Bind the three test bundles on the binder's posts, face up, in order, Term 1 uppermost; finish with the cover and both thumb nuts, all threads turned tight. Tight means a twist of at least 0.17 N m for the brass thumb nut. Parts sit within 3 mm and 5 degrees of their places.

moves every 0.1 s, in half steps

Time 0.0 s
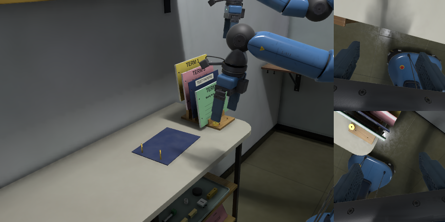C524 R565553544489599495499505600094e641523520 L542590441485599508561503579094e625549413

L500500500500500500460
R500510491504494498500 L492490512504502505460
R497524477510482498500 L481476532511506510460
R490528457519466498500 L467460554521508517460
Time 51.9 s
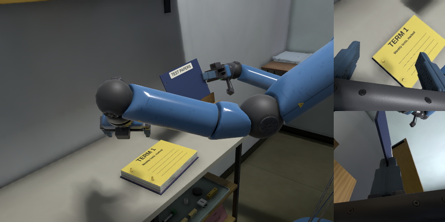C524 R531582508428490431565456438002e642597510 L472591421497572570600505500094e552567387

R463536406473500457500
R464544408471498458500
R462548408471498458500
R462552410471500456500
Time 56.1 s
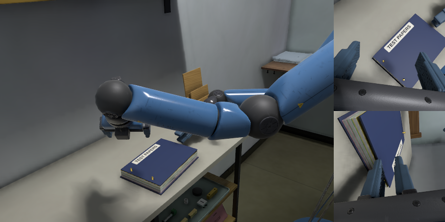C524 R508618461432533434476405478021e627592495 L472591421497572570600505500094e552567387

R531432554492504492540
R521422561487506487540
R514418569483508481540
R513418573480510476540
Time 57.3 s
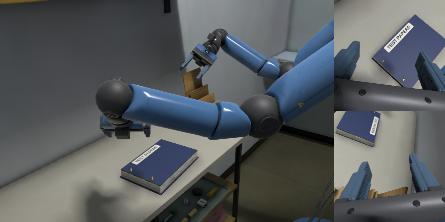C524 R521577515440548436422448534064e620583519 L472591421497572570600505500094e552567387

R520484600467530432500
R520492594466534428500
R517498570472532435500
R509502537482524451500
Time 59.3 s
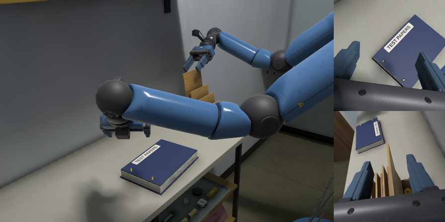C524 R524580534447545429426515565056e617575531 L472591421497572570600505500094e552567387

hold
R500500500
R500500500 L500500500
Re501490498 Le502488500
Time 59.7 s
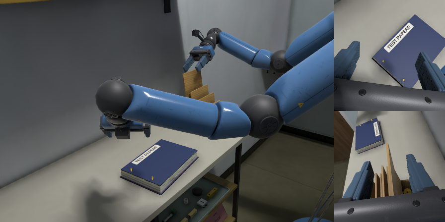C524 R524580534446545429425514565056e618575531 L472591421497572570600505500094e552567387

Re503480497 L500500500e504480501
Re505476497 Le504476501
Re505474497 Le504474501
Re505470497 Le504470501
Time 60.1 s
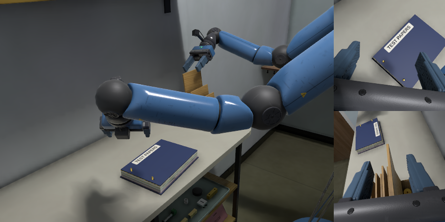C524 R524580534446545428425514565056e619570530 L472591421497572570600505499094e553562387

Re505468497 Le504468501
Re503470497 Le504470501
Re503472497 Le502472500
Re501476498 Le502474500
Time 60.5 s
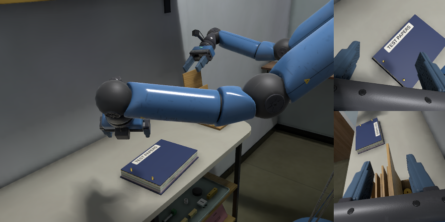C524 R524580534446545428425514565056e620564529 L472591421497572570600505499094e553555387

R500498500e502480500 L502498500e500480500
Re500488500 Le500488500
hold
hold
hold
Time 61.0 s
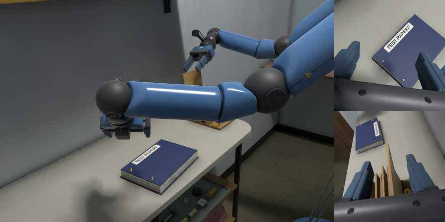C524 R524580534446545429425514565056e620561529 L472591421497572570600505500094e554552387

R502498501 L500498502
R505498505 L503498505 B501502501
R508498508 L506498509 B501504501
R510498508 L509500510 B502505501
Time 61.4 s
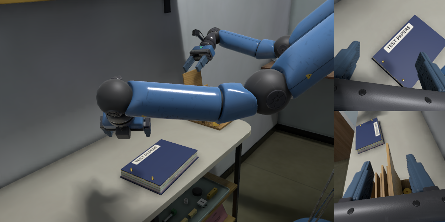C524 R524580534446545429425514565056e619561529 L472591421496572570600505500094e554553387

R513500509 L509500512 B502506502
R514500515500502500500 L512498518500502500500 B503508503
R517500521 L513498522 B504510503
R521498522 L516500523 B504510503
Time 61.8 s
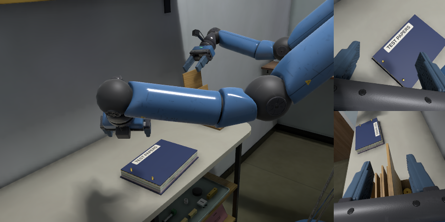C524 R524580534446545429425514565056e618562527 L472591421496572569600505500094e554556386

R524498523 L516500525 B504511503
R524500525500502500500 L519500529500502500500 B504512503
R527500527 L521498530 B505514504
R528498526500502500500 L521498532502502498500 B505514504
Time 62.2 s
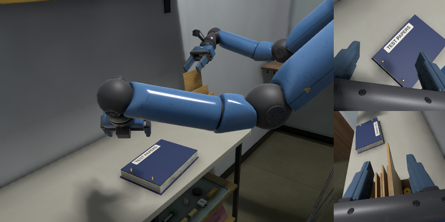C524 R524580534446545429425514565056e616563524 L472591421496572569600505500094e554560384

R529498529 L521500532 B506515504
R529500531 L521500532500502500500 B506515504
R529500531500502498500 L524500534 B506515505
R529500531 L523500534500502500500 B505515505
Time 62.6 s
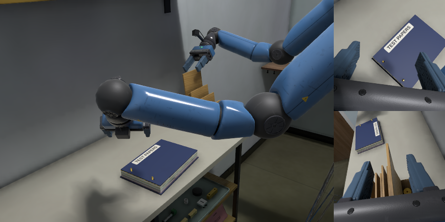C524 R524580534446545429426515565056e613563521 L472591421496572569600505500094e553563381

R531500530500502500500 L523498534500504500500 B505515504
R530498529 L523498534 B505514504
R528498527 L523500532 B505514504
R526498530500502500500 L520500531 B505514504
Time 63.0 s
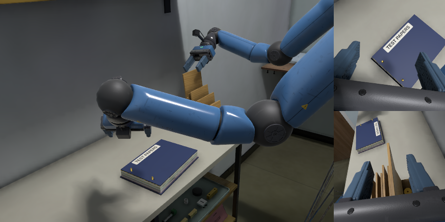C524 R524580534446545428425514565056e610564518 L472591421497572569600505500094e552566377

R524500528 L517498527500502500500 B505513504
R523500522 L517500525 B505511504
R520498521 L517498523502502500500 B504510503
R520498521500502500500 L516498523 B503510502
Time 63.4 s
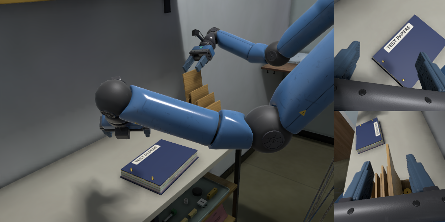C524 R524580534447545428425515565056e607563516 L472591421497572570600505500094e551568375

R519500517 L514498520 B503508502
R514500512 L511500514 B503507502
R510498510 L508500511 B502505502
R508500509 L506500509500502500500 B501504501
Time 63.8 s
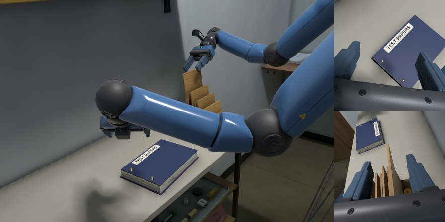C524 R524580534447545428425515565056e606563515 L472591421497571570600504500094e551569373

R505500505 L503498506
hold
hold
hold
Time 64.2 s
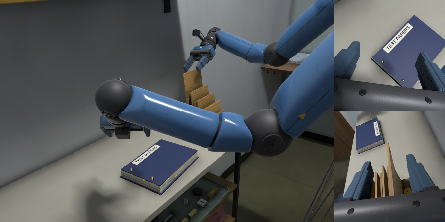C524 R524580534447545428425514565056e606563515 L472591421497572570600505499094e551569373

hold
hold
R499508496
R499514494500500500460
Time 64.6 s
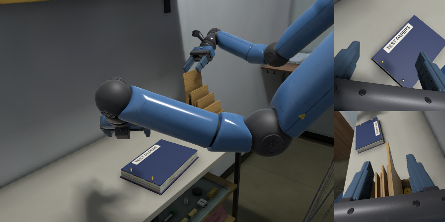C524 R524581534447545428425515565056e606563515 L472591421497571570600505499094e551569373

R499518492500500500460
R497516492500500500460
R499510496500500500460
R500502500500500500467
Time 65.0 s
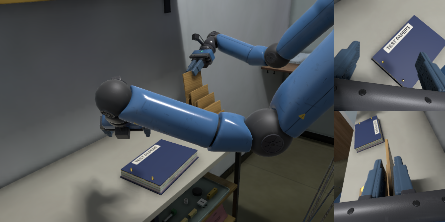C524 R524584533447545428425515565016e606564513 L472591421497571570600505499094e551569373

hold
hold
hold
R502498500500502502500
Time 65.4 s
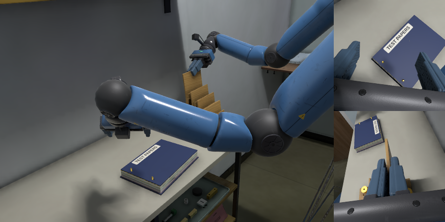C524 R524584533446545428425515565009e606564514 L472591421497571570600505499094e551569373

R504498499500508502500
R506498497500518500500
R508498497500528500500
R511498496500534500500
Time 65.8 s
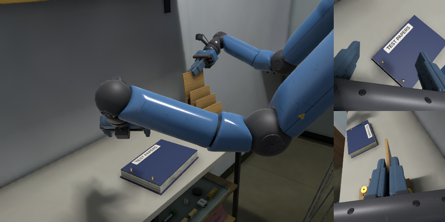C524 R525584532436545438437514576009e611570509 L472591421497572570600504499094e551569373

R513498496500536500500
R513498496500536500500
R515498493500536500500
R517498491500536500500
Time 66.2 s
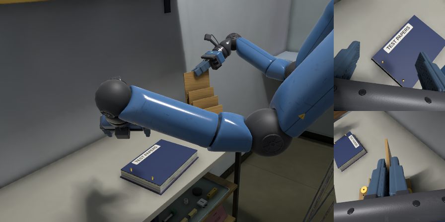C524 R528584531421545458461515591009e621578497 L472591421497572570600504499094e551569373

R517498491500536500500
R516498489500538500500
R518498485500538500500
R519500482500536500500
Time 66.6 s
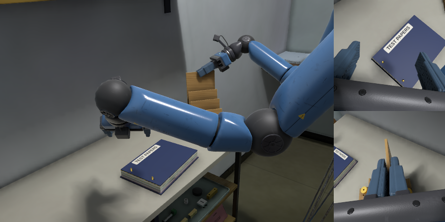C524 R532584529412545483488515598009e631584483 L472591421497572570600505499094e551569373

R519500482500536500500
R519500482500536500500
R519500482500536500500
R517500481500532500500
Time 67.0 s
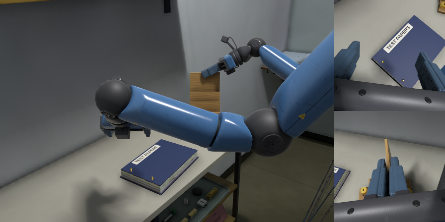C524 R536584525411545508516514598009e641586470 L472591421497571570600505499094e551569373

R515500483500526500500
R512498488500520500500
hold
R502498498500502500500
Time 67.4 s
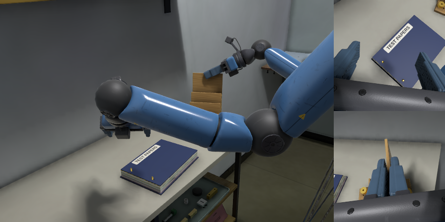C524 R538584523412545518527514595009e647586465 L472591421497571570600505499094e551569373

R500498500
hold
R500498500500500500515
hold
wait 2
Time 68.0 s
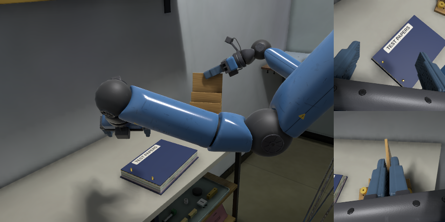C524 R538584523412545518527514595009e647586465 L472591421497571570600505499094e551569373

hold
hold
R504498499 L498500500498498498460
R514486500 L479504498492490487460
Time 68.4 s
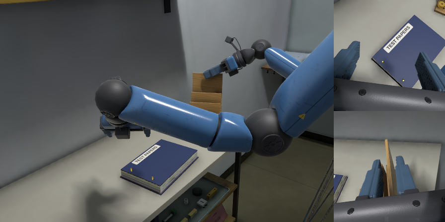C524 R538583523412545518527514595024e647586465 L472591421497572569600504500094e551569373

R524472500500498500510 L456508493481478473460
R534460510502492498500 L437510489471464462500
R537456526501480496500 L428512484462454458500
R526476544503464493500 L430510484461450462460
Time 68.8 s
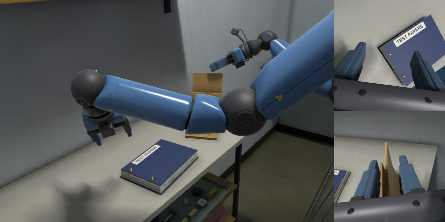C524 R545575525412546512520513597034e645586467 L460593419503584554595480526068e536556377

R514504556505450491500 L441506486462450468465
R503536554504444489500 L458504489468458479500
R495558541504444489500 L474500492478470490500
R489570528503444491500 L489500494489484496500
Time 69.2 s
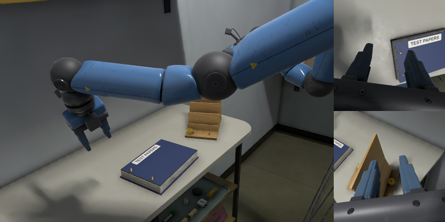C524 R546582536417552479481510598034e633584486 L450595416505594534577474558054e526540382

R485576521503444493500
R484578513503446493500 L500500498500500500500
R485578507503448495500
R486574500504450497500
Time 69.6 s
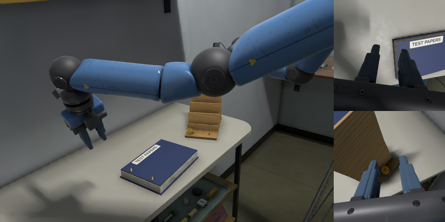C524 R542599539435556448443510582034e623577502 L449594416505594533576475560033e525539382

R487568494504450499500
R490562490504452501500 L500498500
R493556485505452503500
R496548478505454505500
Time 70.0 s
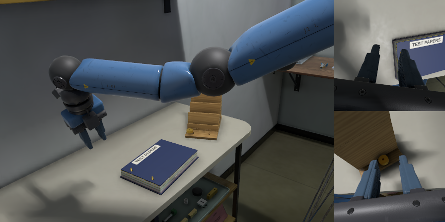C524 R540613537458556429417507555034e610566515 L449594416505594533576475560033e525539382

R498540474507456507500
R502532475507462507500
R503520481505470505500
R502510489503484504500
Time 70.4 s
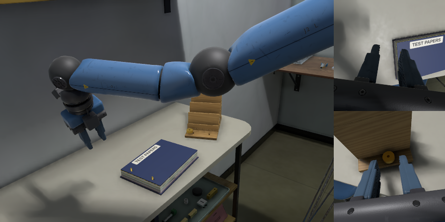C524 R540620532477557422404501529034e600554522 L449594416505594533576475560033e525539382

hold
hold
hold
R498508488
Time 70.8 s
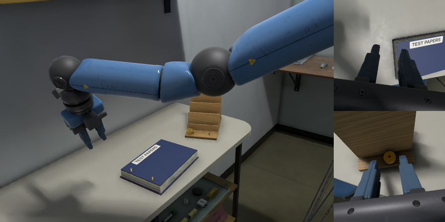C524 R540620532478558421404500527034e599553522 L449594416505594533576475560033e525539382

R494518477
R493522471
R493522471
R493520471
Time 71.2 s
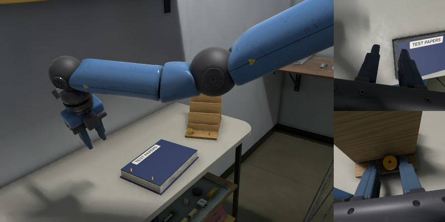C524 R538625526478558421404500527034e599557518 L449594416505594533576475560033e525539382

R494516477
R496508489
R497502496
hold
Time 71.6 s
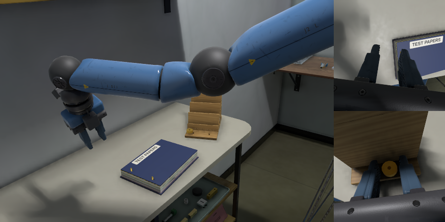C524 R537627523478558421404500527034e599558516 L449594416505594533576475560033e525539382

R502500500500500500466
hold
hold
R500498500
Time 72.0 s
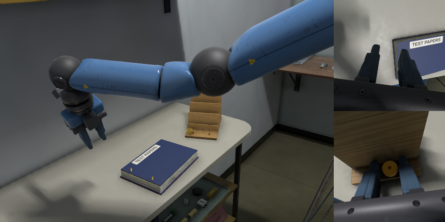C524 R537627523478558421404500527026e599558516 L449594416505594533576475560033e525539382

hold
hold
hold
hold
R501482504
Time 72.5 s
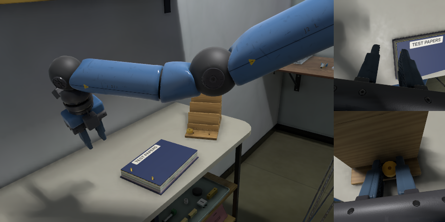C524 R537627523478558421404500527024e599558516 L449594416505594533576475560033e525539382

R502464510
R491452530504504497500
R474450547505508493500
R443450548508514490500
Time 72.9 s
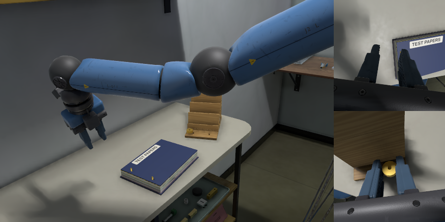C524 R533617531476561424405502532024e599556518 L449594416505594533576475560033e525539382

R419456534514518487500
R406460506514518487500
R407462478510516490500
R414468450507510495500
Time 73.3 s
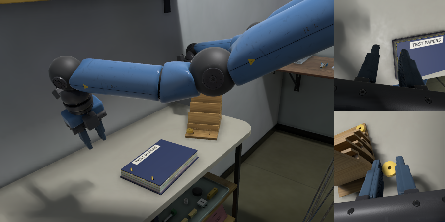C524 R513608530473569433410507543024e588545519 L449595416505594533576475560033e525539382

R422474434506506497500
R432480423504504497500
R442486413
R453492405
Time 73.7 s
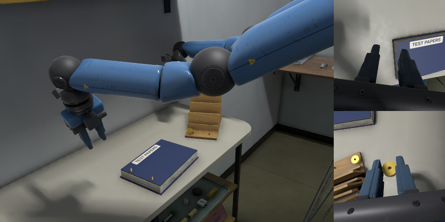C524 R499604512473572435411508545024e581547509 L449594416505594533576475560033e525539382

R461494401498498500500
R468496396498496500500
R474500395496496503500
R480502394496496503500
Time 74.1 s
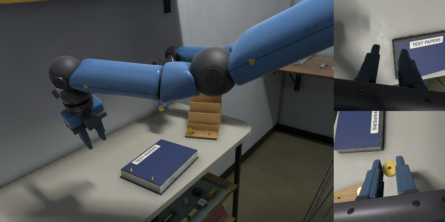C524 R492604489474570434410508543024e579552497 L449594416505594533576475560033e525539382

R486502393496496503500
R491506392494496503500
R494508394495496505500
R498508393495496505500
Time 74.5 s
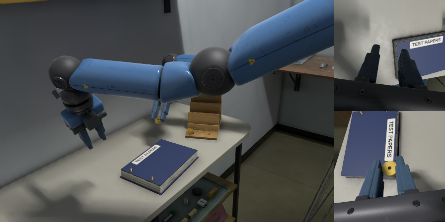C524 R489606465475568431409507540024e581558486 L449594416505594533576475560033e525539382

R502510392493496505500
R504514392493498505500
R504516394493498507500
R502518394493500507500
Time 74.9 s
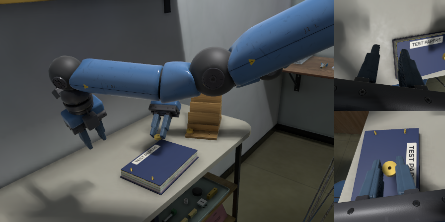C524 R490609441473563427408505538024e584563476 L449594416505594533576475560033e525539382

R500524396493502507500
R499528403495504507500
R497532413497504507500
R497526436497504507500
